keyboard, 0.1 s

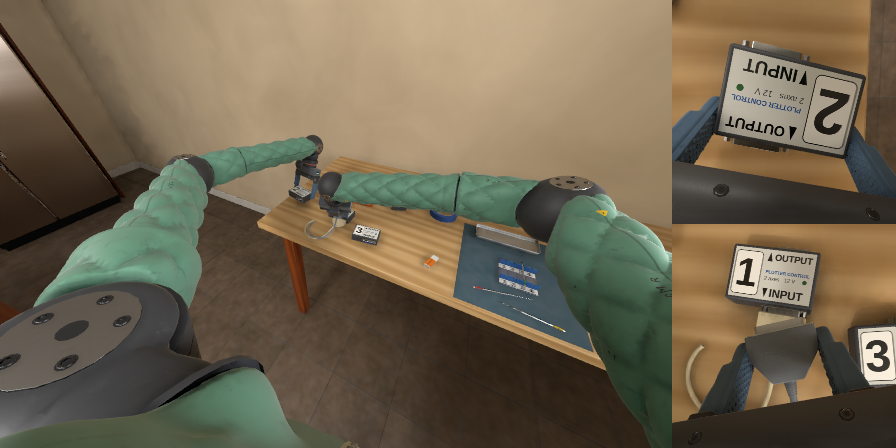R 10 529 693, 11 87 49, 98 0 -21, 54. L -147 555 890, -23 93 -28, -76 0 65, 100. Camera 610, 0 64 77, 100 0 0

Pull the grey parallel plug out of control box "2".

R> x10 L> f8 w1 x10
